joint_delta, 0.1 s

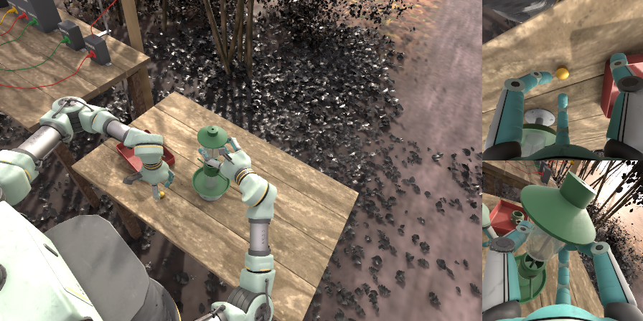R joints 60 21 -42 90 -108 60 -134, 612 57 985, 29 92 -24, 95 -30 1, 38, tips 0 -62 151, 8 6 142, -7 6 141. L joints 78 41 -83 117 -136 113 147, 432 176 779, 0 0 -100, -33 94 0, 78, tips 0 85 145, 24 -14 146, -24 -14 146. Torso joints 243. Base. Camera 203 -333 1661, 49 36 -79, 70 -71 11

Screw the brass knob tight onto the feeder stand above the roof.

R500500500498502500498485t500510501i497495497m503495497 L498499500499499499500495t500488501i499501500m501501500 B500500500
